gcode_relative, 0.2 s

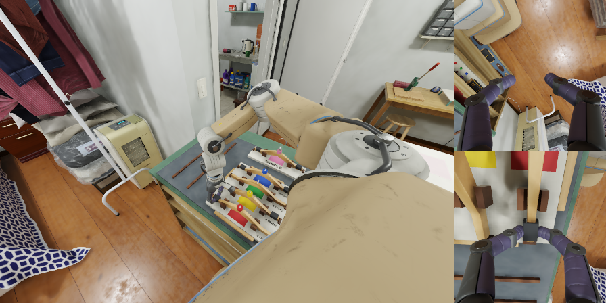R 337 -292 52, 0 0 -100, -11 99 0, 13, tips 0 -15 145, 0 15 145. L 374 250 228, 0 0 -100, 39 92 0, 41, tips 0 29 146, 0 -29 146. Base. Head -48 43. Camera 71 -62 649, 49 -55 -68, -75 -67 0

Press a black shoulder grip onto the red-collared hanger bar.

T1 G91 G1 X-0.3 Y0.6 Z-6.0 A0.0 B0.0 C0.0 S0.0
T2 G91 G1 X-0.5 Y0.6 Z0.0
